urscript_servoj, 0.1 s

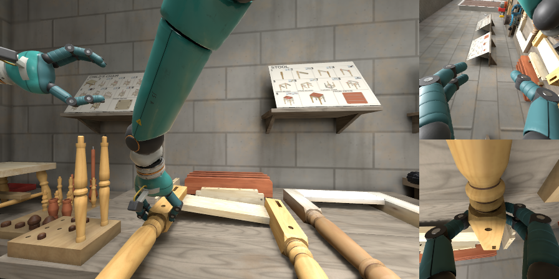R joints 147 -12 -148 56 -37 33 164, 576 203 757, 44 9 -89, -3 100 8, 46, tips 0 -34 145, 12 29 146, -12 29 147. L joints 40 64 33 98 129 -69 -44, 519 337 1107, 47 -88 0, 0 0 -100, 74, tips 0 46 146, 12 -45 147, -12 -44 147. Torso joints 366. Base. Head 8 0. Camera 182 13 960, 99 14 0, 14 -99 0
servoj([2.5711, -0.2086, -2.5789, 0.9773, -0.6527, 0.5673, 2.8567]) # right
rq_move(163) # right
set_thumb([0.000, -0.034, 0.145]) # right
set_index([0.012, 0.029, 0.146]) # right
set_middle([-0.012, 0.029, 0.147]) # right
servoj([0.6895, 1.1148, 0.5759, 1.7035, 2.2582, -1.2096, -0.7687]) # left
rq_move(105) # left
set_thumb([0.000, 0.046, 0.146]) # left
set_index([0.012, -0.045, 0.147]) # left
set_middle([-0.012, -0.044, 0.147]) # left
set_torso([0.366])
set_base([0.000, 0.000, 0.0000])
set_head([0.1364, 0.0000])

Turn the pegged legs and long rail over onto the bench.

servoj([2.5119, -0.2435, -2.5799, 0.8919, -0.7056, 0.6442, 2.8665]) # right
rq_move(193) # right
set_thumb([0.000, -0.002, 0.134]) # right
set_index([0.012, 0.005, 0.139]) # right
set_middle([-0.012, 0.005, 0.139]) # right
servoj([0.6884, 1.1137, 0.5767, 1.7051, 2.2583, -1.2092, -0.7686]) # left
set_thumb([0.000, 0.047, 0.146]) # left
set_middle([-0.012, -0.045, 0.147]) # left
